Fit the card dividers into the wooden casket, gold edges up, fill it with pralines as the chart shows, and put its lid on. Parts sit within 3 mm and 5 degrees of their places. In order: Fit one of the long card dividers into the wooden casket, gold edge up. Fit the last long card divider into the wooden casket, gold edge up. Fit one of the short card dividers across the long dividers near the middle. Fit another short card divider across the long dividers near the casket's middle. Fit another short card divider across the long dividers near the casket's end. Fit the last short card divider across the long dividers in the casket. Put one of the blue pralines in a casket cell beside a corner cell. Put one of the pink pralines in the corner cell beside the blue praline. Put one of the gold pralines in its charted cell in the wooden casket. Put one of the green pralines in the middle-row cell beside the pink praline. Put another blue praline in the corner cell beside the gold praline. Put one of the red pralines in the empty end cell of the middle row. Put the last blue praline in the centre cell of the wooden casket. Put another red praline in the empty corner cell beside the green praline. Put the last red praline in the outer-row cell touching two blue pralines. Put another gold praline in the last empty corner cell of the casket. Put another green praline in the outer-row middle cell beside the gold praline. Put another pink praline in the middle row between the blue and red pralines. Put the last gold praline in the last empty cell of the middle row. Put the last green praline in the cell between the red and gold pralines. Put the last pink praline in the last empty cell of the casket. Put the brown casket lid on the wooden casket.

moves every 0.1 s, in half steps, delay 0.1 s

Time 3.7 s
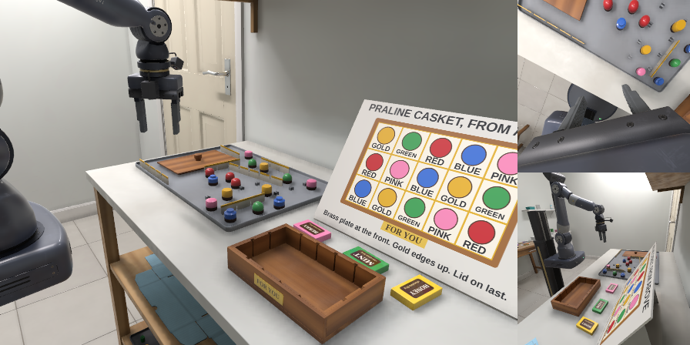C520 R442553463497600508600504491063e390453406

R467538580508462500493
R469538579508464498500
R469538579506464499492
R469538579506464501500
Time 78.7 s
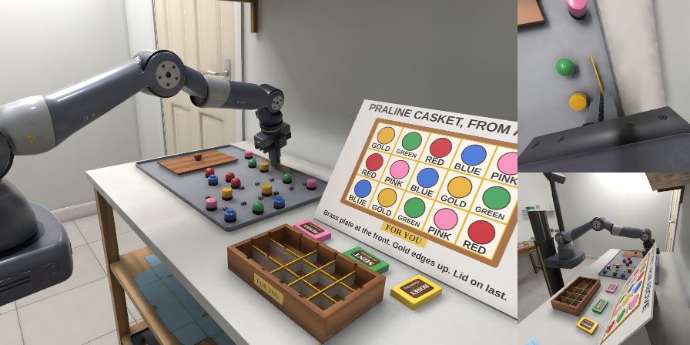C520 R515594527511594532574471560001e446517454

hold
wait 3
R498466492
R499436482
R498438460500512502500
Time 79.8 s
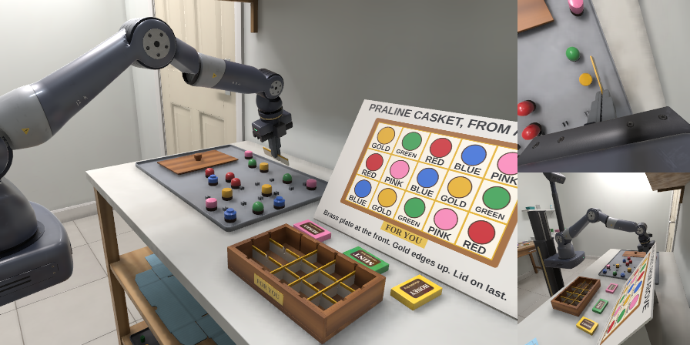C520 R514583514513594531584473548001e444500446

R494492387500538508500
R494492387500538508500
R495492389502538508500
R494494387502538508500
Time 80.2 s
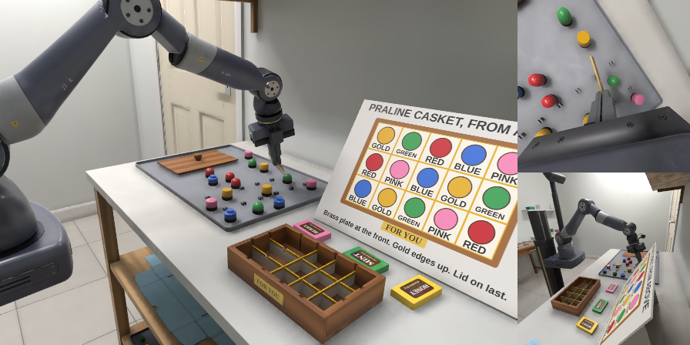C520 R513581489516595527595478522001e441486434

R492494387500536508500
R493492389500536508500
R494492387500538508500
R495492389500538510500
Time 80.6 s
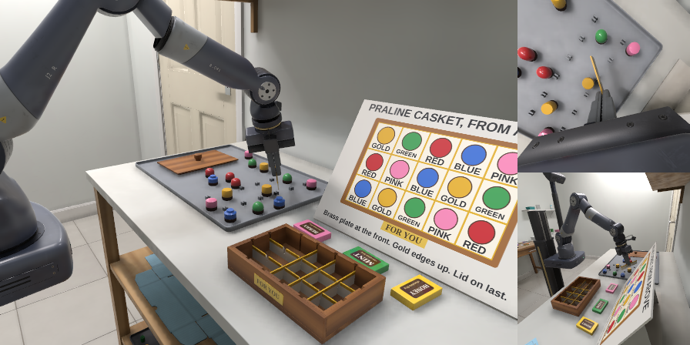C520 R512580465517596523599484494001e438477422

R493494389500538510500
R492494387500538508500
R494492387500536508500
R493492389502536508500
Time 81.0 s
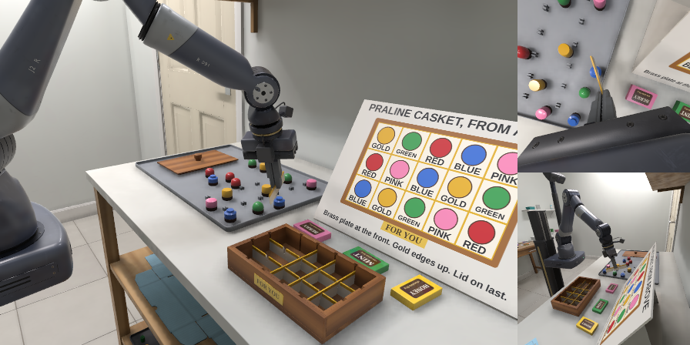C520 R511579441517597519593490466001e435472412

R493492389502538508500
R493494389500538508500
R495494389500536508500
R493494391500536508500
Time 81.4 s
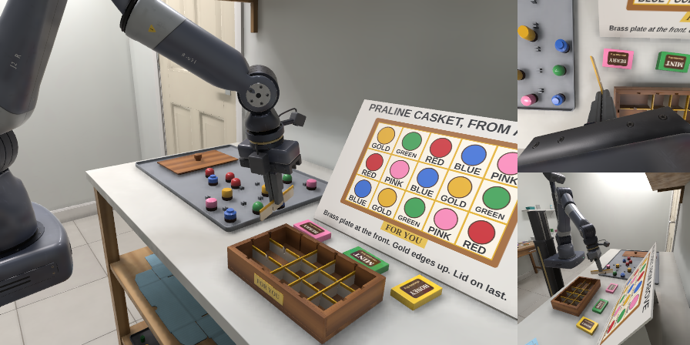C520 R510577417516598515581496441001e433469401

R493496402500536508500
R494512426499526506500
R496528456498512502500
R498522480498506500500
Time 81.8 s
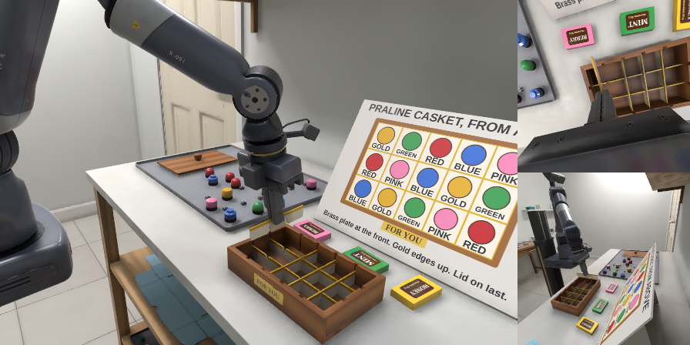C520 R508578396513598512564501423001e433469393

hold
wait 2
R498500500
hold
hold
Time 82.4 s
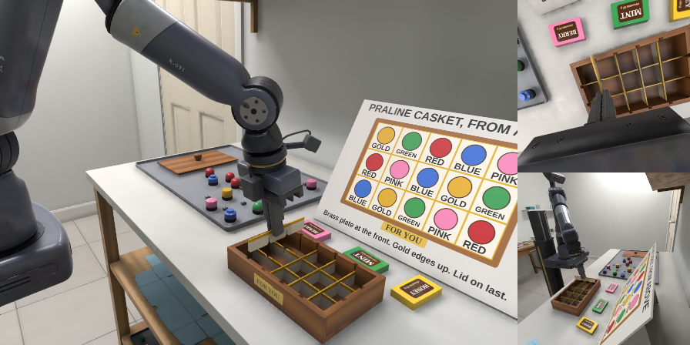C520 R508581394513599511562500421001e435470392

R500498500
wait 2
R498506498
R497512496
R497512496
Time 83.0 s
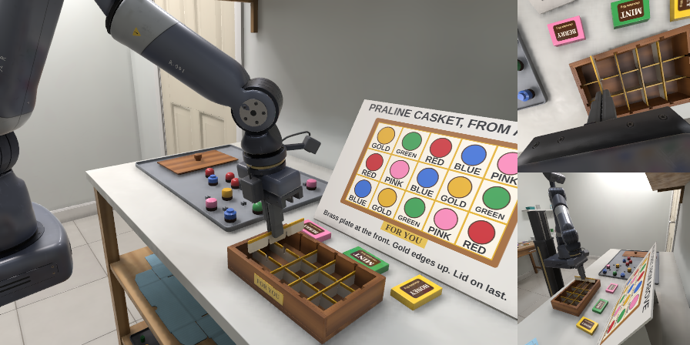C520 R508582394513599511562500421001e435470392

R498508498
R498508498
R498508500
R498508500
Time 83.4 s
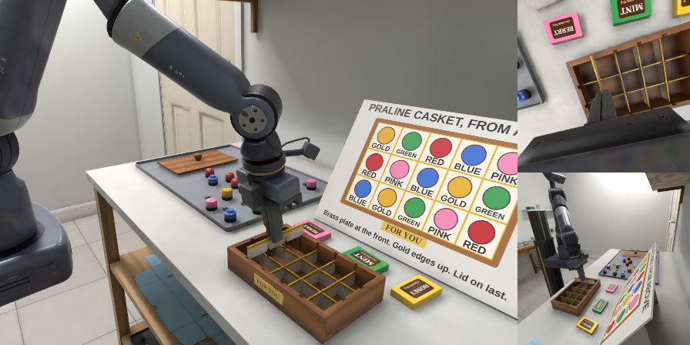C520 R508584393513599511562500421001e436471392

R500506500
R500504498
hold
hold
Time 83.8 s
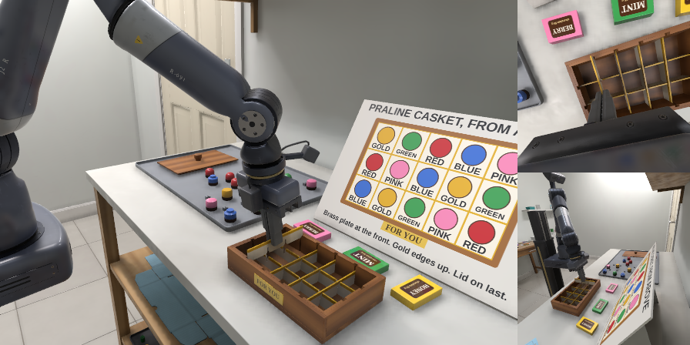C520 R508585393513598511562500422001e437471392

hold
R498500500
R498504500
R498508500
R498510500
R498510500
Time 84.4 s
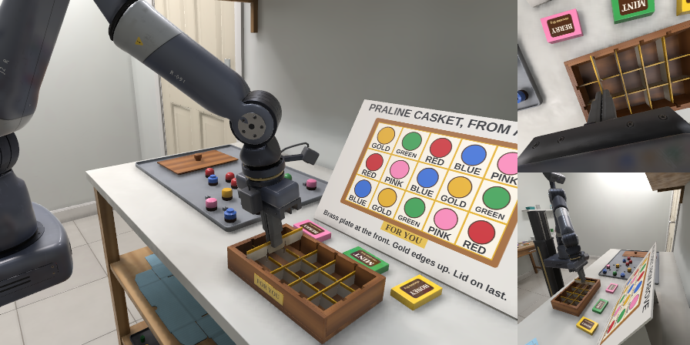C520 R508586393513598511562500422001e437472392

R500510500
R500510500
R500510500
R498510500
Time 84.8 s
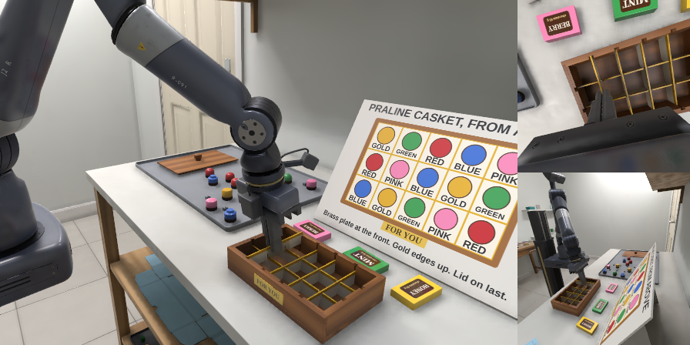C520 R508589393513599511562500421001e438473392

R498510500
R498510500
R500510500
R500510500
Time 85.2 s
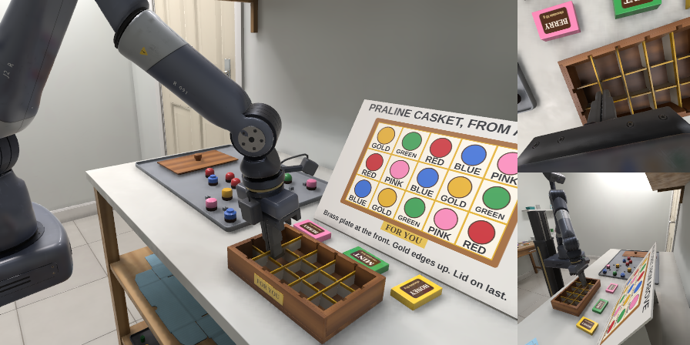C520 R508591393513599511562500421001e440474392

R498510500
R498508500
hold
R498508500502500500500
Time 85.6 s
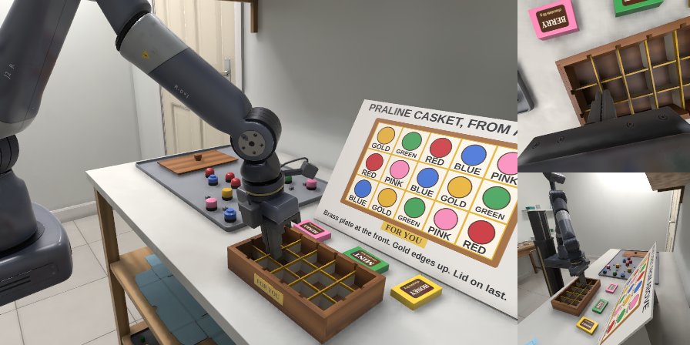C520 R508592393513599510562500421001e440475392

hold
hold
R498504498502500500511
hold
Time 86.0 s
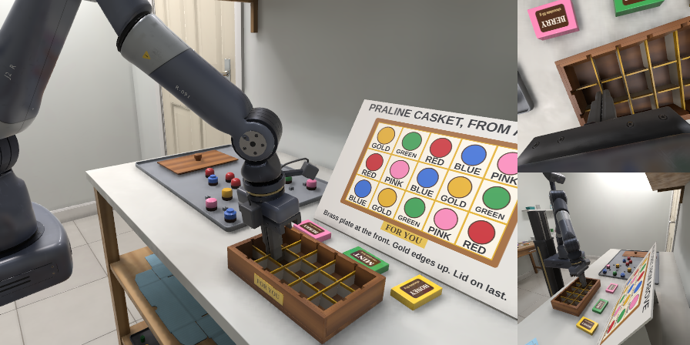C520 R508593393513599510562500422001e441475392

R498502500
hold
hold
R500498500
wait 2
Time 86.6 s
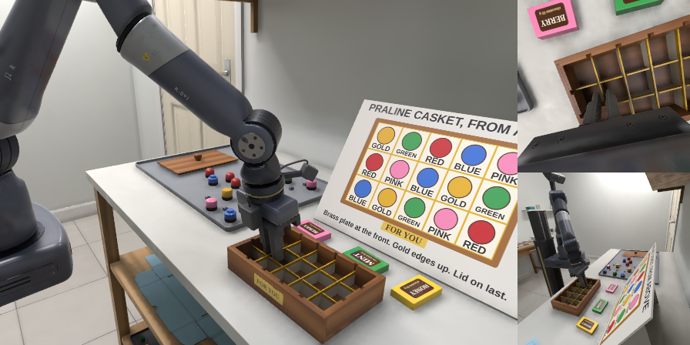C520 R508593393513599511562501421012e441475391

hold
hold
hold
R498500502
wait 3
R496464501
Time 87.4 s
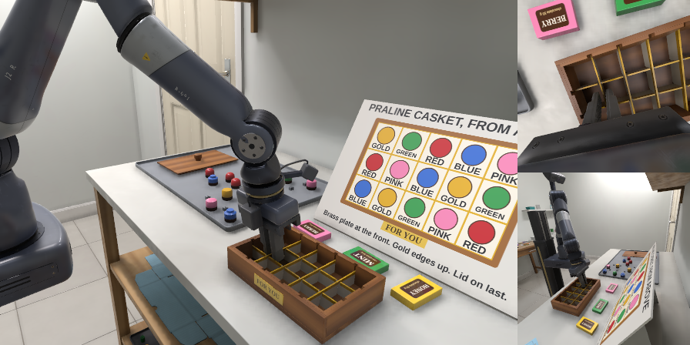C520 R508593394513599511562501421012e441475392

R493434507500500500507
R481432536496502503500
R466452566495504505513
R456468586495504507500
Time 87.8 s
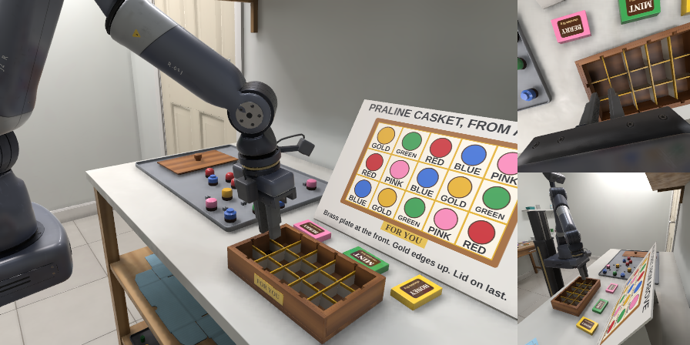C520 R505582399512599510561500421023e434470394

R449484593494506509508
R449494595494506509500
R448494598494506509508
R449492595496504509500
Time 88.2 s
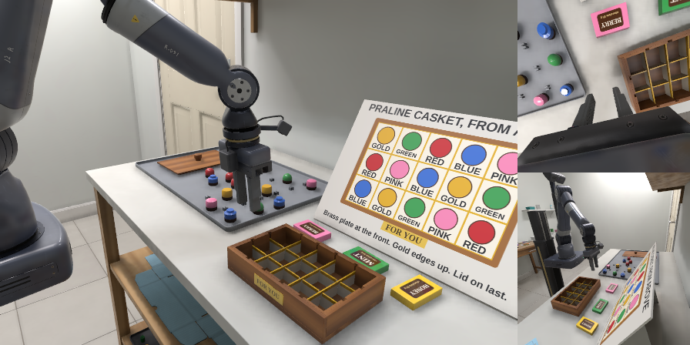C520 R494578419506600504558500418039e428465404

R450496591496504509503
R463512570495504507500
R476528545
R488522521
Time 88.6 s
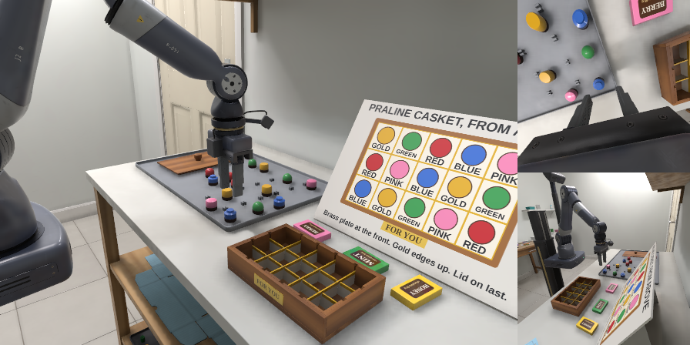C520 R485580436501600500555499417046e425465413

hold
hold
hold
hold
hold
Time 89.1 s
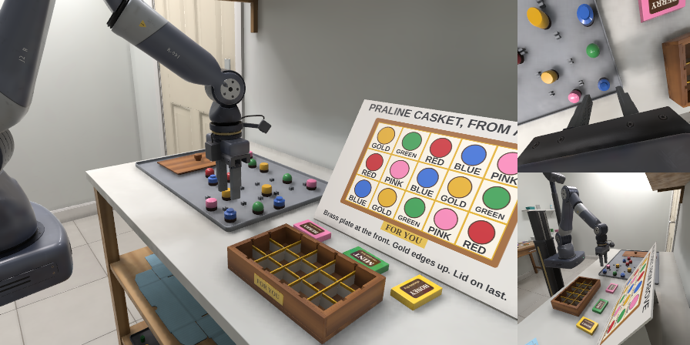C520 R484582438501600500555500417046e425466414

R502498500
hold
R500500498
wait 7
R500526500500502502478
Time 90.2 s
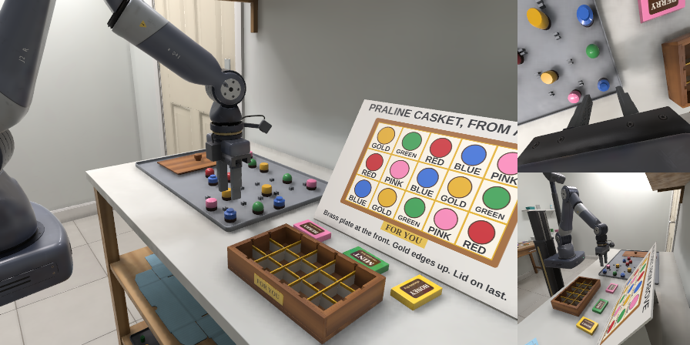C520 R484582438501600500555500417046e426466414

R502550500
R502554500500500500500
R500540500
R498522500
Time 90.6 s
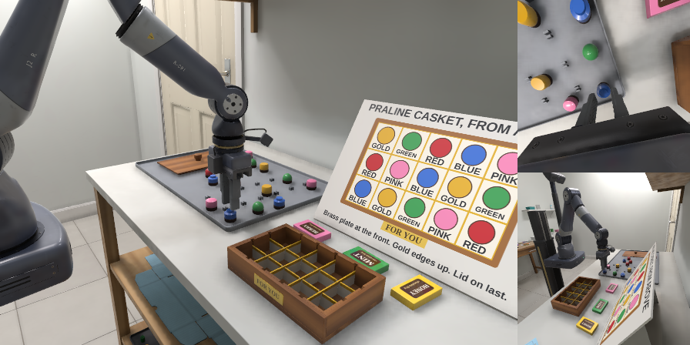C520 R485590438500600500555500416024e431470416

hold
R498502498500500500490
hold
hold
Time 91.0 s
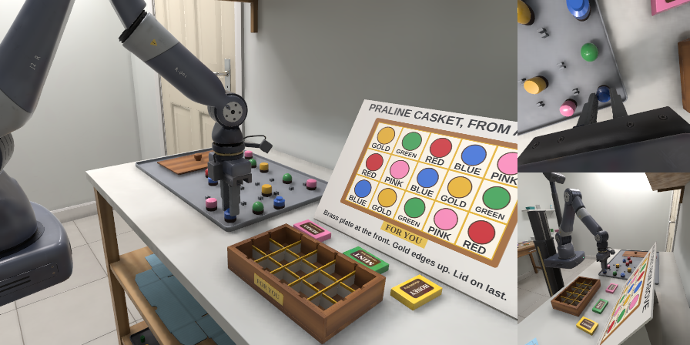C520 R485592438500600500555500416023e432471417

hold
hold
R498504498500500500497
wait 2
R501472494
R509442486
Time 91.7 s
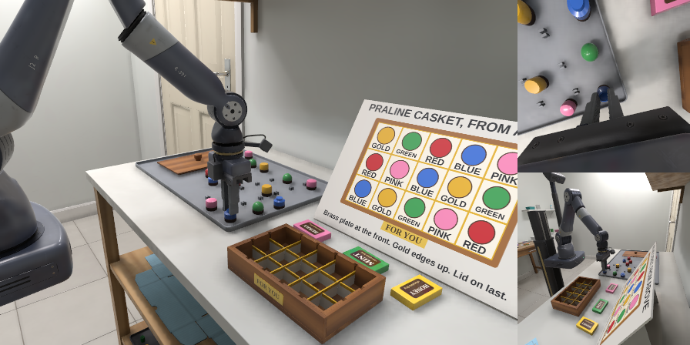C520 R485592438500600500555500416017e432471417

R531440461
R553458435
R566476418
R569486415
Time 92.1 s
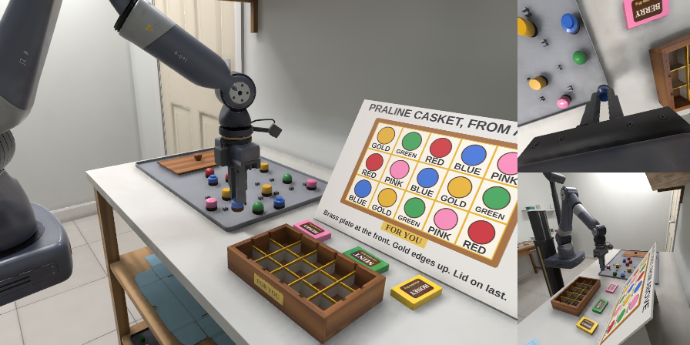C520 R491582430500600500555500416017e429468411

R567490416
R567490416
R568490418
R569490415
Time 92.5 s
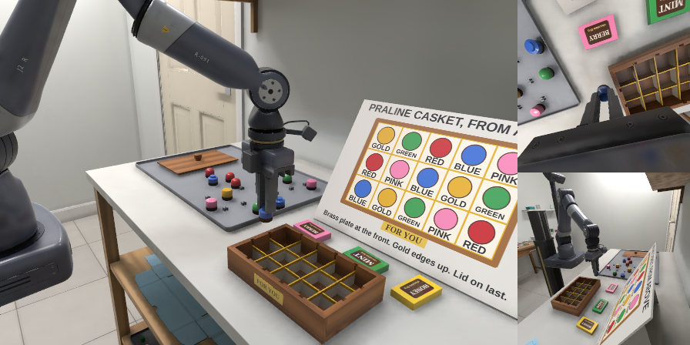C520 R506579412500600501555501416017e437472403

R567490416
R566490418
R568490418
R564494422
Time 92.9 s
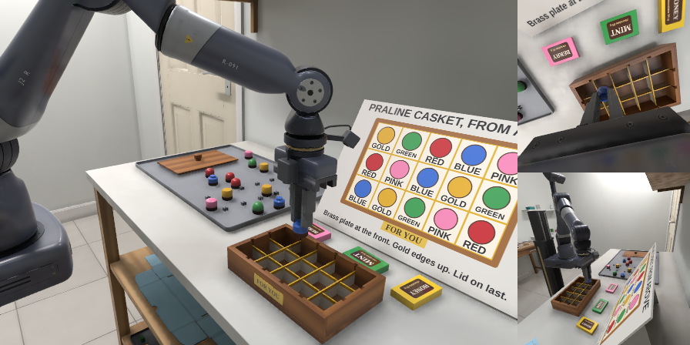C520 R521577394500600501555501416017e446480395

R551510437
R531526459
R513520483
R503506495
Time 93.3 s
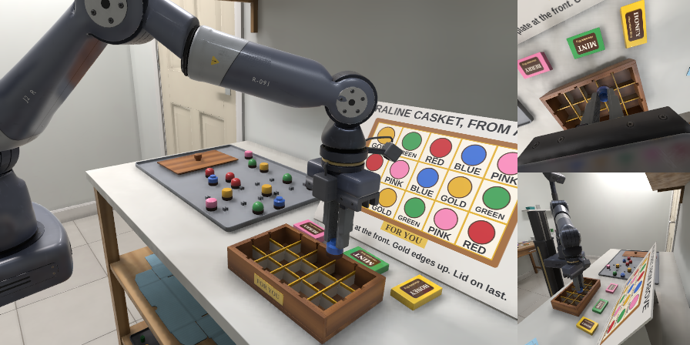C520 R533579381500600501555501416017e454490388

hold
hold
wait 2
R496498501
hold
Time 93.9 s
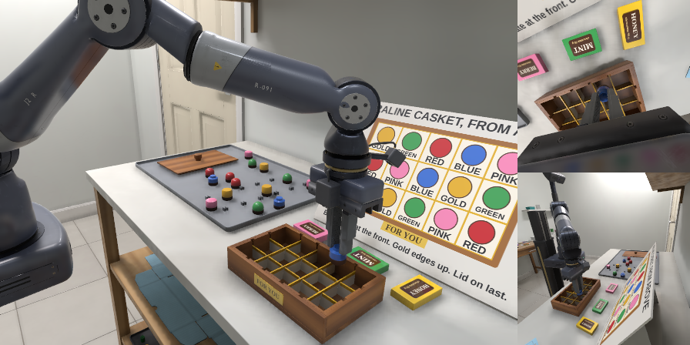C520 R533580380500600501555500416016e455491388

hold
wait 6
R500512502
R501528504
R498534502
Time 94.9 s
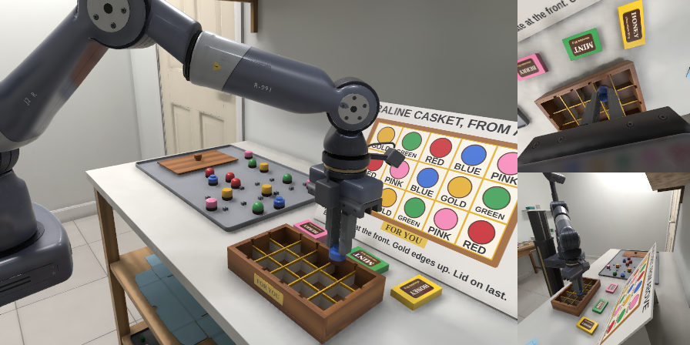C520 R533581380500600501555500416016e455491388

R498530500
R498526500
R498524500500500498503
R498514500
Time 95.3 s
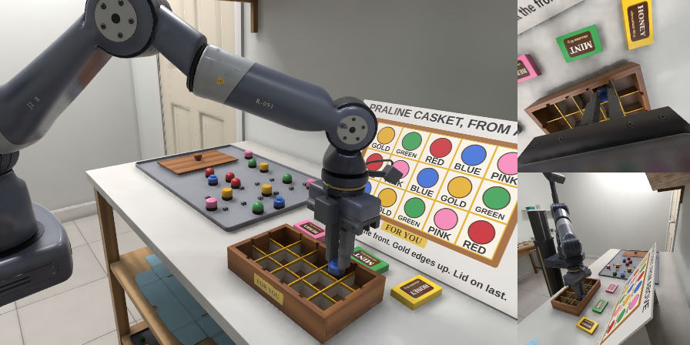C520 R533588380500600501555500416016e457494388

hold
hold
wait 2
R495466505
R489438514498500502503
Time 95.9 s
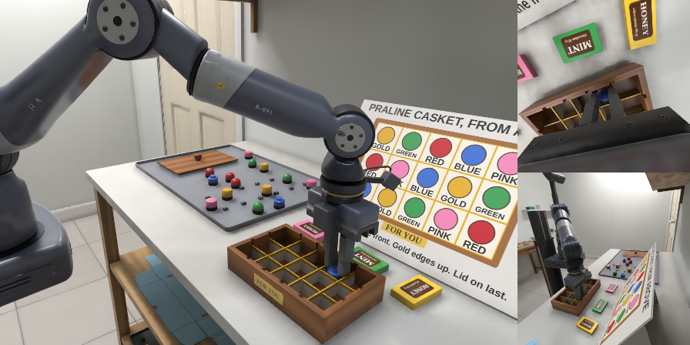C520 R533590381501600501555500416019e457494388

R470444536493496507500
R451472561490492512506
R438488577486490513500
R434494582487488515503
